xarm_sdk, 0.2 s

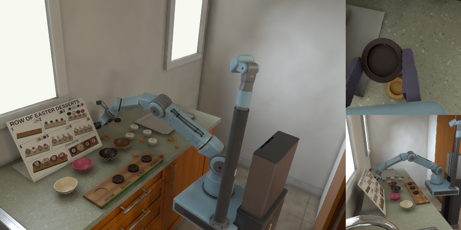R 833 157 87, 61 35 -71, 50 -87 0, 54. Base. Camera -422 1034 884, 56 -71 -43, -76 -64 7
arm.set_servo_cartesian([833.0, 156.9, 87.2, 180.0, -44.7, 30.0])
arm.set_gripper_position(641)
base.move(0.0, 0.0, 0.0)

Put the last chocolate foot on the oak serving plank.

arm.set_servo_cartesian([781.7, 157.9, 91.2, 179.6, -44.3, 36.3])
arm.set_gripper_position(623)
base.move(0.0, 0.1, 0.0)
